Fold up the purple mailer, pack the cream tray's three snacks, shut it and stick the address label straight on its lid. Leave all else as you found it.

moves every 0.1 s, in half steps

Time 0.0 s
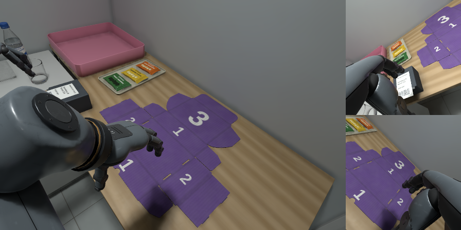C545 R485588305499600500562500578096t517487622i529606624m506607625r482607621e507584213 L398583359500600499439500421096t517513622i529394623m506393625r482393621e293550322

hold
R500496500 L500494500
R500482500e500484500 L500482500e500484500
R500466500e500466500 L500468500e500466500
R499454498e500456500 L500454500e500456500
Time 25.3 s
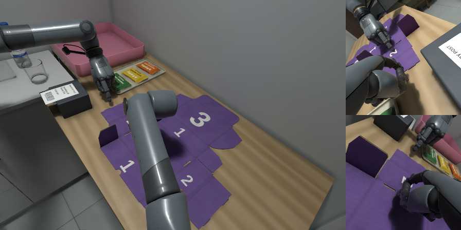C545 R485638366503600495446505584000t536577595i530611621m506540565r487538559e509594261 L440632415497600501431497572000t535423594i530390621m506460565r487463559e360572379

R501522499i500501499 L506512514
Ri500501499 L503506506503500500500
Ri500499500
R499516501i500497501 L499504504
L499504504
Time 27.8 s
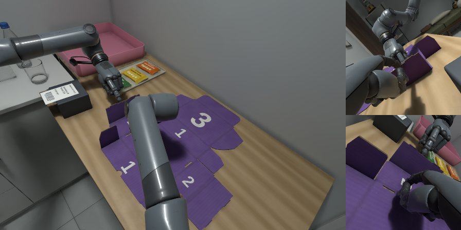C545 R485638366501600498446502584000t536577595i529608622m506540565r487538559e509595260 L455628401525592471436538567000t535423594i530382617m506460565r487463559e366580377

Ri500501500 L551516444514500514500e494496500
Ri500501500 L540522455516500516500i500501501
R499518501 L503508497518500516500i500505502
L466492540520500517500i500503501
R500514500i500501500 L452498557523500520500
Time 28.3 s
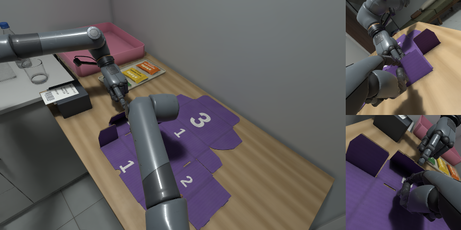C545 R485639365501600498446502584000t536577595i530612620m506540565r487538559e508595260 L456629399511598486432518571000t535423594i532372611m506460565r487463559e365577378

R501506496i500499500 L459518549524500521500
R511494486 L474536528521500518500i498515510
R523482475494502497500i500499500 L489546511518500516500i497524516
R531488466i500497501 L494550503516502516500i496531522
R535506465i500499500 L497548503515502516500i496538527
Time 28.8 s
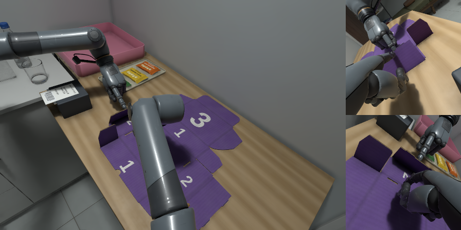C545 R490636358503600496447505584000t536577595i530610621m506540565r487538559e511594255 L454633402503600495431505572000t535423594i533358598m506460565r487463559e365575379

R527522476i500499500 L494548506517502514500i495544530
R513528490 L503530500513502510500i497530513
R504520496 L507510490508500506500i498525506
L511514486i498524506
Ri500498501 L507518493i498521504
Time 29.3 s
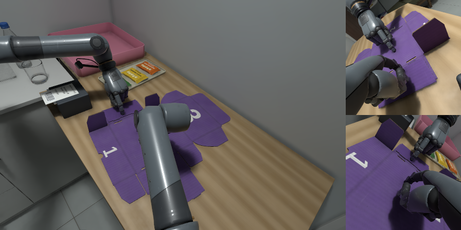C545 R493639356502600497447504584000t536577595i530614619m506540565r487538559e512595251 L455636400499600500431499572000t535423594i529399623m506460565r487463559e366576379

Li498518503
Ri500497502 L496520507494500497500i499515502
Ri500496502 L494516508484500487500i499513502
Ri499495503 L494510508479500482500i499511502e494510494
Ri499493503 L497504506476498479500i499507501
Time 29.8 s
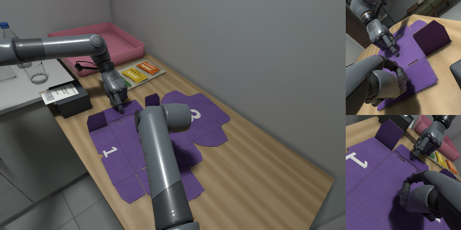C545 R493639356501600497446503584000t536577595i530613620m506540565r487538559e512596250 L456637400511598486432517571000t535423594i528409625m506460565r487463559e366578378

L503498500475498477500i500502500
Ri500495502 L509496494475500477500i500497499
R501516499i499495502 L514486489480500483500i501494499
L517478486490500490500i501493499
Ri499493502 L517476486496500496500i501493499
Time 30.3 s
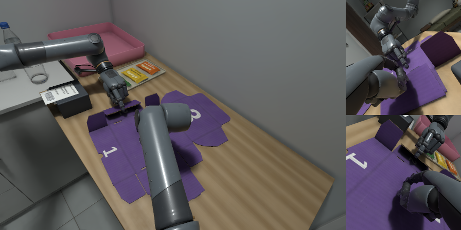C545 R493639356501600498446503584000t536577595i530612620m506540565r487538559e512596250 L459633396526592470436539566000t535423594i528403624m506460565r487463559e367583376

L514480486i501490498
Ri499494502 L509488492i501489497
Ri499493502 L504498499i501491497
hold
Ri499492503
hold
Ri499491503
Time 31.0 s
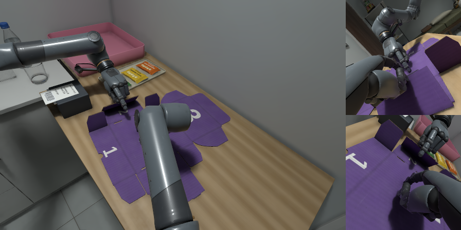C545 R493639357501600498446503584000t536577595i530612620m506540565r487538559e512596250 L460631395526592470436540566000t535423594i530390621m506460565r487463559e366582376

Ri499491503 Lt501500500
L503504500
Ri499491503
hold
Ri499490504
hold
L494494511504500504500t499500500
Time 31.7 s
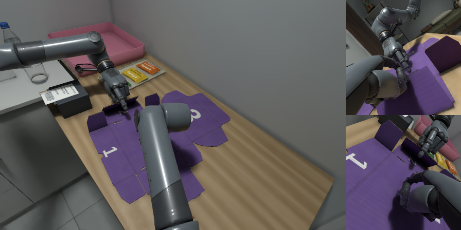C545 R493639357501600498446503584000t536577595i530611621m506540565r487538559e512596250 L460631394526592470436540566000t536423594i530390621m506460565r487463559e366582376

L477476528513500513500
Ri499491503 L473452535521500518500
L482428524524500521500e480440520
R503506497 L500418508524500521500
R503484497 L521424493521498518500
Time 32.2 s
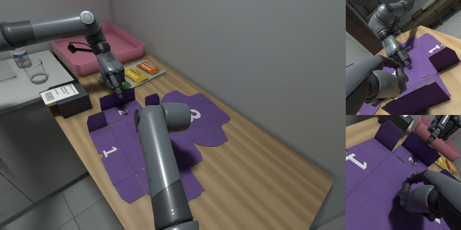C545 R493638357501600497446503584000t536577595i530610621m506540565r487538559e512595250 L455616401510599487432516571000t535423594i530390621m506460565r487463559e362570380

R513462490 L547444479514496514500
R528446475499502499500i500498500 L572476465508494509500
R547452456i501505498 L586500457506492506500
R567472445501504501500i501507497 L594510455506490506500
R578486439503506503500 L595514454506490503500e568508503
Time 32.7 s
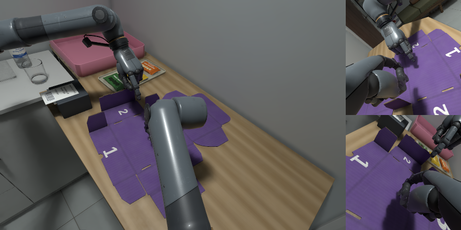C545 R503628348502600496448504585000t536577595i529607621m506540565r487538559e517591242 L474610392501600496426503568000t535423594i530390621m506460565r487463559e375569383

R584492437503506503500i500503499 L595516454506490503500
R584492437503506503500 L592516456504488501500
R582490438503506503500 L593522461504488501500
R582492438503506503500 L586536468506490503500
R584492437503506503500 L575550476506492503500
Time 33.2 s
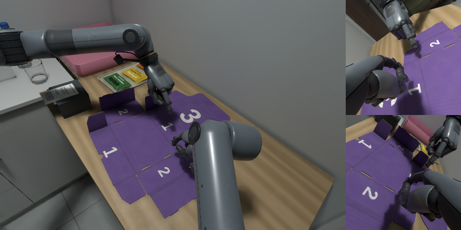C545 R525625331499600500453499588000t536577595i530610620m506540565r487538559e520587225 L499616381497600501420497560000t535423594i530390621m506460565r487463559e396572380

R584494439501506504500 L561564485504494501500
R581500448500506503500 L540578492503496500500
R581508459499506499500 L520578497501496499500
R578520471496504496500 L506562500
R578530485494502494500 L499548501
